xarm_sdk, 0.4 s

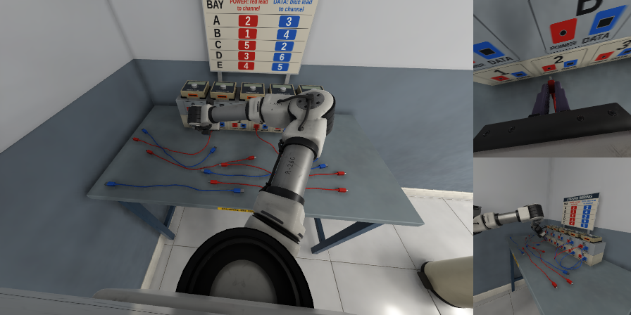R 840 183 45, 65 0 -76, 1 -100 1, 12. Base. Head 5 50. Camera 247 7 543, 64 6 -77, 9 -100 0
arm.set_servo_cartesian([839.7, 182.6, 44.8, 179.5, -40.2, 1.0])
arm.set_gripper_position(92)
base.move(0.0, 0.0, 0.0)
head.move(5.0, 49.9)

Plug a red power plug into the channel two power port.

arm.set_servo_cartesian([844.1, 182.1, 44.1, 179.6, -40.2, 0.8])
arm.set_gripper_position(0)
